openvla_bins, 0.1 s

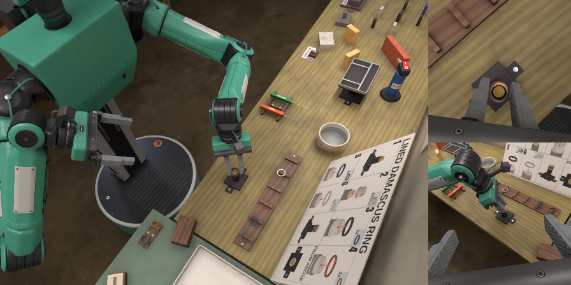R -208 -5 766, 89 11 45, 20 79 -58, 110. L 65 86 987, 14 83 54, -99 14 3, 26. Camera 939, -11 -56 -82

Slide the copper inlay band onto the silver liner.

128 128 128 128 128 128 255 128 128 128 128 128 128 92
